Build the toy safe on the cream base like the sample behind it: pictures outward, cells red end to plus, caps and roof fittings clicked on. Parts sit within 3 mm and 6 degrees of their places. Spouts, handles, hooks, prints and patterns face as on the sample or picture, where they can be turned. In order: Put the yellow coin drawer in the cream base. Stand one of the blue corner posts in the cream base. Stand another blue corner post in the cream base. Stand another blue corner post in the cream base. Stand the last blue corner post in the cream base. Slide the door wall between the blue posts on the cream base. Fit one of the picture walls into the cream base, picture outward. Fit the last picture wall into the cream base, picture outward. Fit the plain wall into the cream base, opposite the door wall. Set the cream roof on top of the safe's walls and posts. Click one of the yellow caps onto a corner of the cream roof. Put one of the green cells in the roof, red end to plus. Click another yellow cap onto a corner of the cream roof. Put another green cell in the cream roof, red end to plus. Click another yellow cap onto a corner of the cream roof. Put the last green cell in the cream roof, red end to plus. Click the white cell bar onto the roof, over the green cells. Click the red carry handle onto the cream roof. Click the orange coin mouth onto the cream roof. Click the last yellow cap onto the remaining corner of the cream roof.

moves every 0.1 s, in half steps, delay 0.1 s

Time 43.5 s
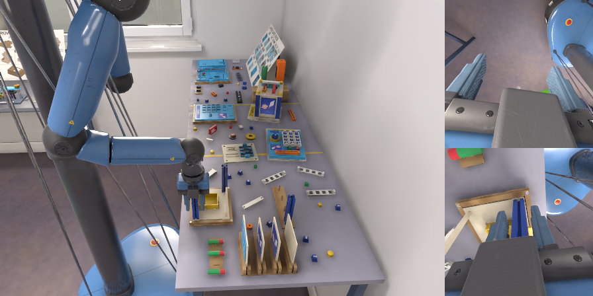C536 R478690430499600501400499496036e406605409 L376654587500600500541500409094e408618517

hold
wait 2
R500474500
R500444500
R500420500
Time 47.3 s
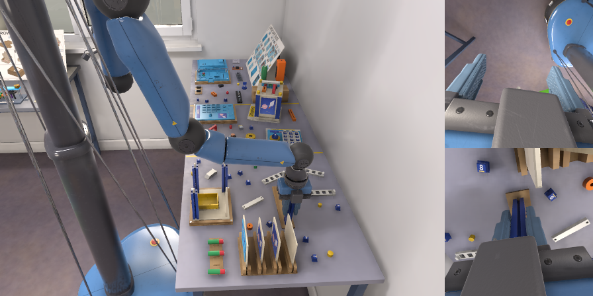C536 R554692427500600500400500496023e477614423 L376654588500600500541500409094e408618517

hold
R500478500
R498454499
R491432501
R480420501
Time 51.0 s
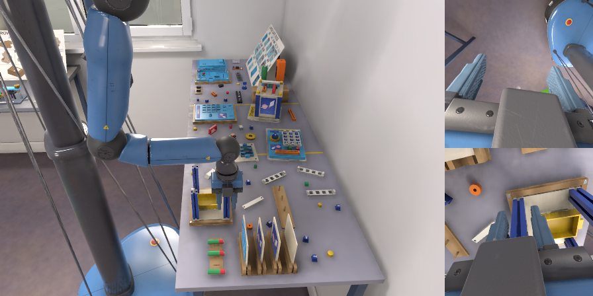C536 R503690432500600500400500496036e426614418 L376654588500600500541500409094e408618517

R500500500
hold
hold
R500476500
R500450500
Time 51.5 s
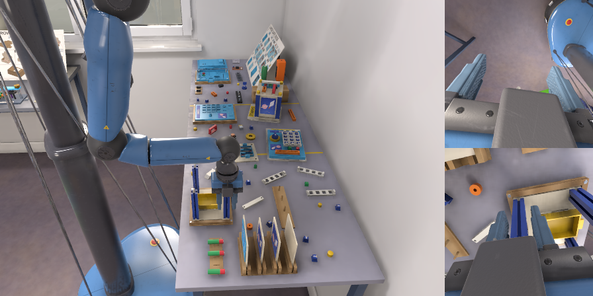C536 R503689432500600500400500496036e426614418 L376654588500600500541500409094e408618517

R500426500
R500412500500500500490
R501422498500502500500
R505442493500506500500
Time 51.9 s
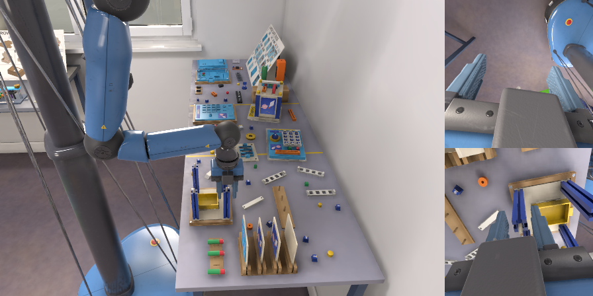C536 R503675432500600500400500496036e425614417 L376654588500600500541500409094e408618517

R519456473499510502500
R533466448499512502500
R542490422
R548514403500500500500
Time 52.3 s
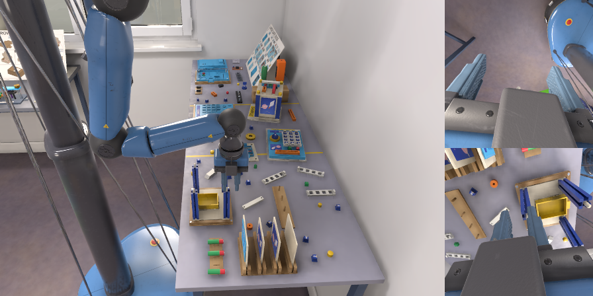C536 R508664423500600500400500503026e430616423 L376654588500600500541500409094e408618517

R537530396498494499500
R521540399498490499500
R508536422498490499500
R502524449498492499500
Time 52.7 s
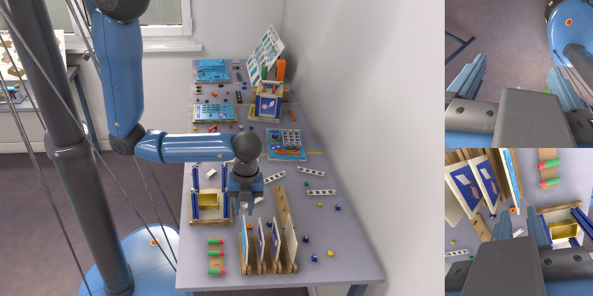C536 R515670404500600501400500499026e438617426 L376654588500600500541500409094e408618517

R501512475
hold
R500502500
hold
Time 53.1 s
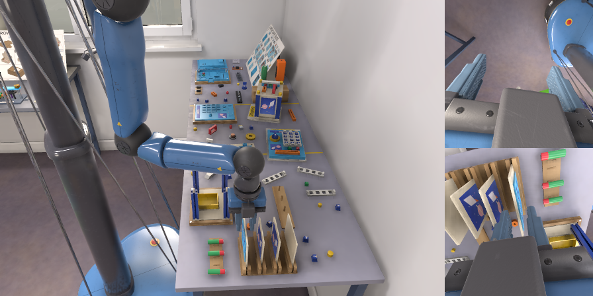C536 R515673397500600500400500496026e441617426 L376654587500600500541500409094e408618517

hold
hold
R500524500
R502552501
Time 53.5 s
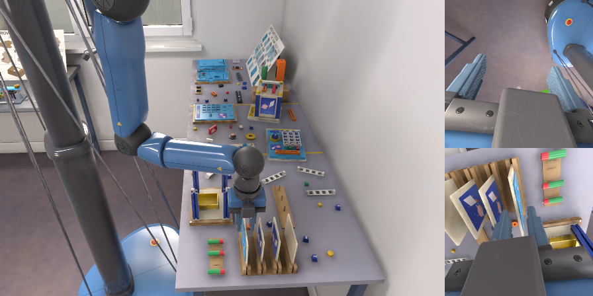C536 R515674397500600500400500496026e441617426 L376654587500600500541500409094e408618517

R504570501
R503574499
R501556498
R500532500500500500474
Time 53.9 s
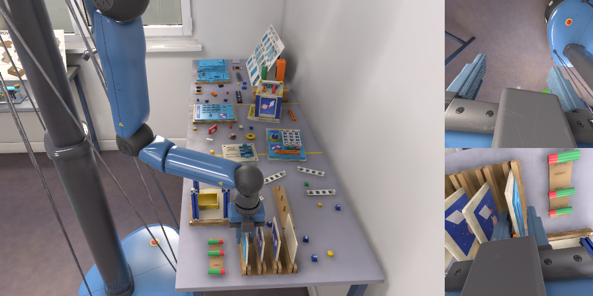C536 R516689397500600500400500496026e442617425 L376654588500600500541500409094e408618517

R500516500
hold
hold
hold
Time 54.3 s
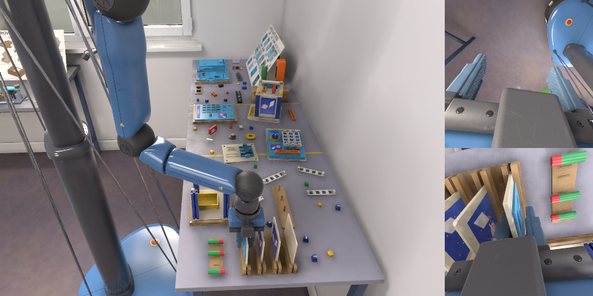C536 R516692397500600500400500496015e443617425 L376654588500600500541500409094e408618517

hold
hold
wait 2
R497476501
R497450501
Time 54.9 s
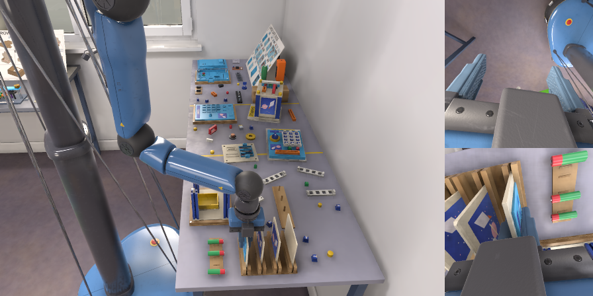C536 R516692397500600500400500496010e443617425 L376654587500600500541500409094e408618517

R496426509500502500500
R497408520500506500500
R494400545500510500500
R487402568502514501500
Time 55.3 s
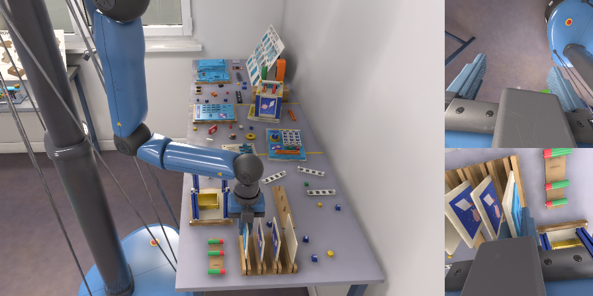C536 R516677399500600500400500498011e440617426 L376654587500600500541500409094e408618517

R478410581502514501500
R467420588502512501500
R448438592500504500500
R429458591502494501500
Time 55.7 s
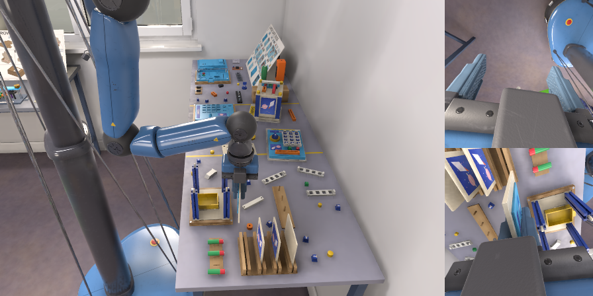C536 R511657416500600499400500508010e433616424 L376654588500600500541500409094e408618517

R413482587502488501500
R406500580502486501500
R409514570502488501500
R420524564502492501500
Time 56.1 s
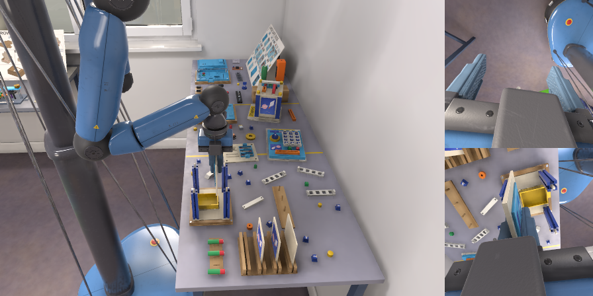C536 R493652435500600499400500500010e418611412 L376654588500600500541500409094e408618517

R438526551
R453524538
R472516524
hold
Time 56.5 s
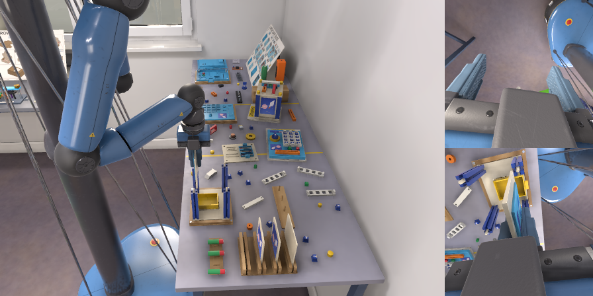C536 R477657446500600499400500497010e419607392 L376654587500600500541500409094e408618517

R497500503
hold
R500500500500498500500
R501506498
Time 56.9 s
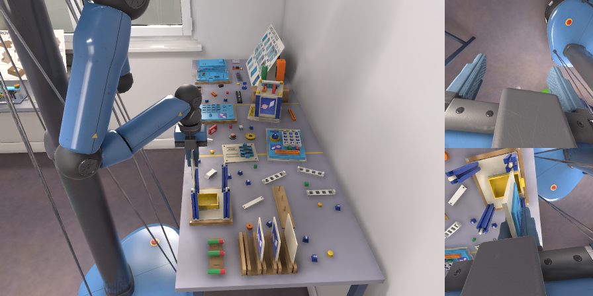C536 R477658447500600500400500497010e419607392 L376654588500600500541500409094e408618517

R499514497
R498518499
R500520500
R500532500
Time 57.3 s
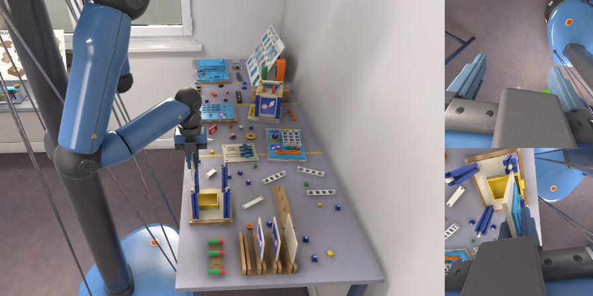C536 R477661447500600500400500496010e419607392 L376654587500600500541500409094e408618517

R498552499
R500574500
R500590500
R500586500
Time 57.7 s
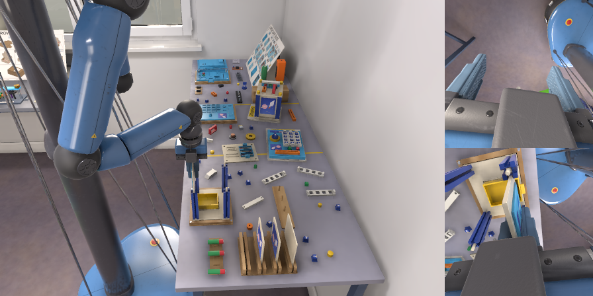C536 R477672447500600499400500496010e419607392 L376654588500600500541500409094e408618517

R500570500
R500546500
R500526500502498501516
R500514500
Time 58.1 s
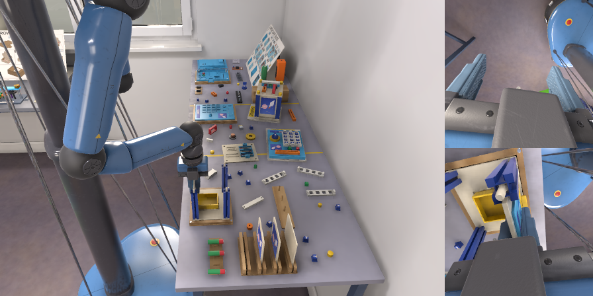C536 R477688447500600500400500496010e421608394 L376654587500600500541500409094e408618517

R500506500500500500500
hold
hold
hold
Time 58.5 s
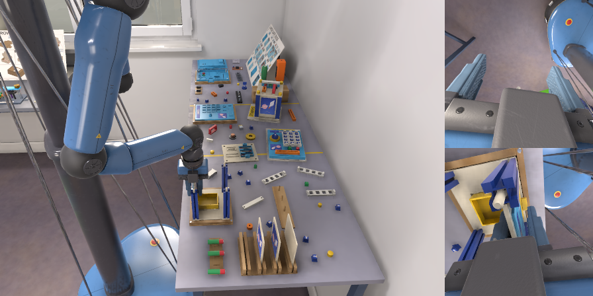C536 R477690447500600500400500495026e421608394 L376654588500600500541500409094e408618517

hold
hold
hold
R500476500
R500450500
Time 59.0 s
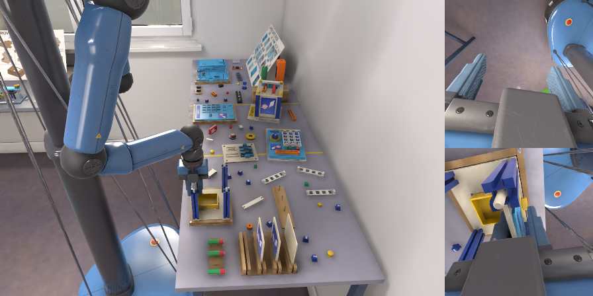C536 R477689447500600500400500495026e421608394 L376654588500600500541500409094e408618517

R500422500
R500404500
R508410495500502500500
R524428488
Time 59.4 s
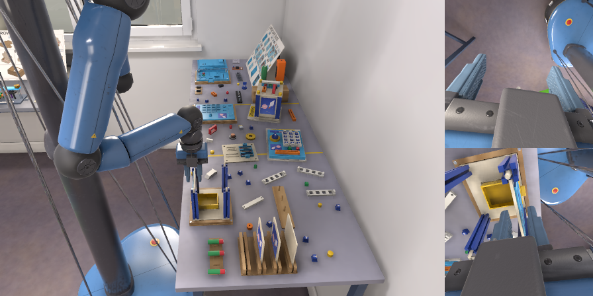C536 R477669446500600500400500496026e418607393 L376654587500600500541500409094e408618517

R550450474500502500500
R573468459498504499500
R590482449498506499500
R600496440
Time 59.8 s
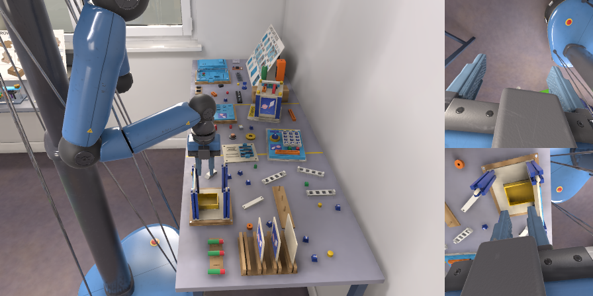C536 R492661438500600500400500499026e418611410 L376654588500600500541500409094e408618517

R600510429
R594522420497498501500
R587530413498496499500
R579536406498496499500
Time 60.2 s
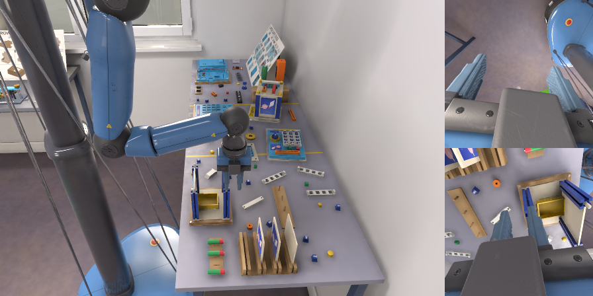C536 R510664424499600500400499498026e429615421 L376654588500600500541500409094e408618517

R565536403498496499500
R556532404
R545526421
R532518444
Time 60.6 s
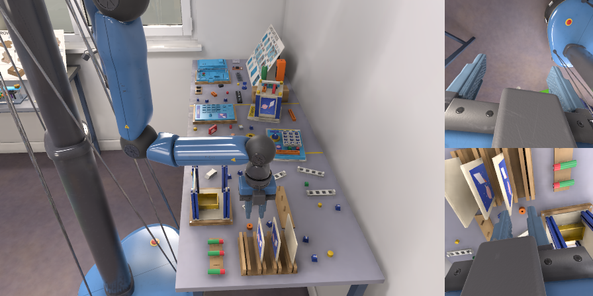C536 R525672402500600501400500496026e448618423 L376654587500600500541500409094e408618517

R518510468
R507504488
hold
hold
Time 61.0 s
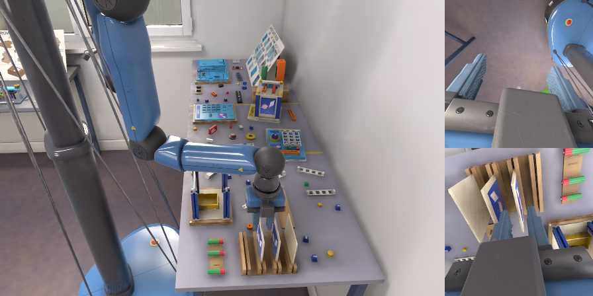C536 R527673397500600500400500496026e451618422 L376654587500600500541500409094e408618517

R499526502
R502552501
R502570501
R502574501
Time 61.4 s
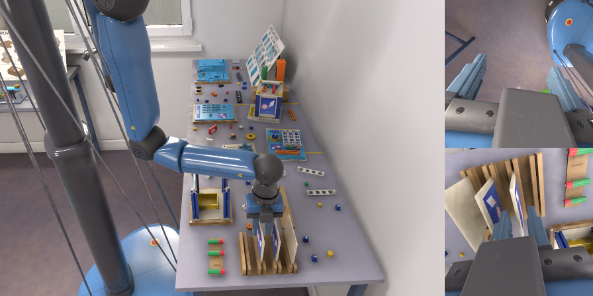C536 R527681397500600500400500496026e451618422 L376654588500600500541500409094e408618517

R500558500
R500532500500500500474
R500514500
R500506500
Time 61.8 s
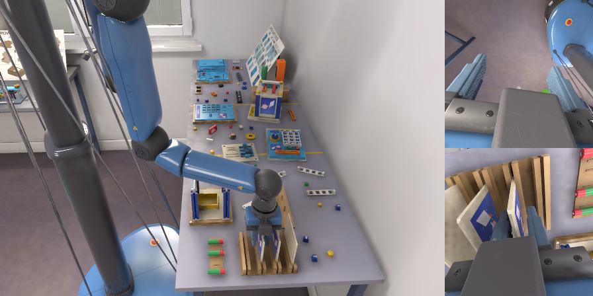C536 R527692398499600500400499496026e453618421 L376654587500600500541500409094e408618517

hold
hold
hold
hold
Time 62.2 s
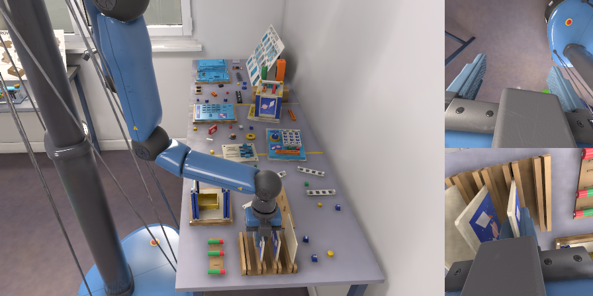C536 R527692398500600500400500496007e453618421 L376654587500600500541500409094e408618517

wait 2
R498474499
R497448501500498500500
R495428509500488500500
R487416518500474500500
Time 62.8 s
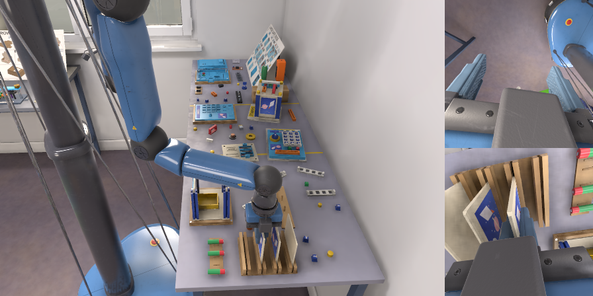C536 R527687398500600500400500496007e452618422 L376654587500600500541500409094e408618517

R472412539500448500500
R461414558500422500500
R451418567501412503500
R443426572501410503500
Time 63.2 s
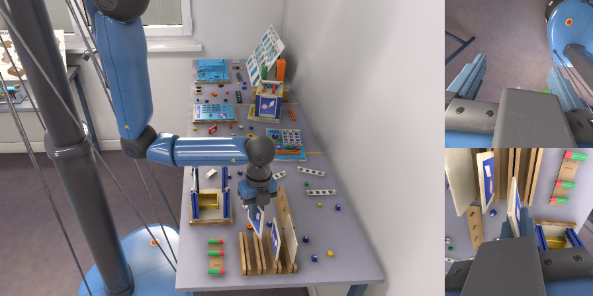C536 R522668406501600499409500459007e444617424 L376654587500600500541500409094e408618517

R432438579502410501500
R421452583502410501500
R412480574499414502500
R409506560499420502500
